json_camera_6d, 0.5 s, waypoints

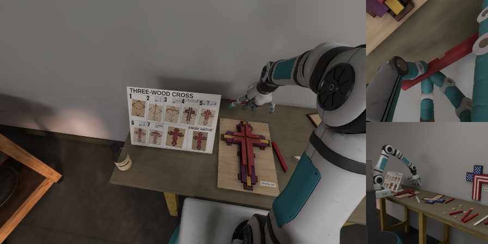R 323 -90 829, 7 28 96, 18 -95 27, 7, tips 0 -12 146, 98 -32 141, 6 9 146, -6 9 146, -89 -29 145. Base. Camera 705, 0 -61 -80
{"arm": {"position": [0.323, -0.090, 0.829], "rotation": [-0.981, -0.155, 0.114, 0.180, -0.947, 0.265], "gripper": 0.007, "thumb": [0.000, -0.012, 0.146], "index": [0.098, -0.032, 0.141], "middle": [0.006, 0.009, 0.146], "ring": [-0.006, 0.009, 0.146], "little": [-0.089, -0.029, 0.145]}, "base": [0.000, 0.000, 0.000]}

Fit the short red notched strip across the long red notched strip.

{"arm": {"position": [0.330, 0.006, 0.760], "rotation": [-0.986, -0.135, 0.100, 0.168, -0.827, 0.536], "gripper": 0.000, "thumb": [0.000, 0.008, 0.132], "index": [0.100, -0.032, 0.140], "middle": [-0.002, -0.007, 0.135], "ring": [0.002, -0.007, 0.136], "little": [-0.089, -0.029, 0.145]}, "base": [0.000, 0.000, 0.000]}
